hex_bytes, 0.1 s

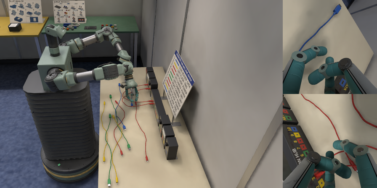R -10 1032 1291, 26 79 -56, -31 61 72, 24, tips 0 28 103, 13 8 147, -14 8 147. L -72 1031 1700, 9 79 61, 9 -61 79, 23, tips 0 -29 102, 13 -7 146, -13 -8 147. Base. Camera 1127, 2 60 80, 100 -4 0

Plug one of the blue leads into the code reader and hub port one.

82781D8177DE87C895D5680080080080080080080080080083682184382588F753D60800800800800800800800800800800800800
